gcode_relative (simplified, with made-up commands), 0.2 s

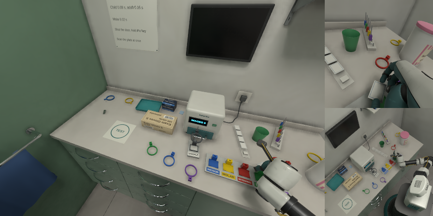R 358 -483 70, 36 4 -93, 23 -97 4, 22, tips 17 21 107, 17 72 108, 6 44 67, -10 41 59, -21 40 54. Base. Camera 75 -8 669, 77 -2 -64, -3 -100 0

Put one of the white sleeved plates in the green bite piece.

G91 G1 X-24.4 Y-1.2 Z-6.4 A0.4 B-3.2 C-12.6 S6.9
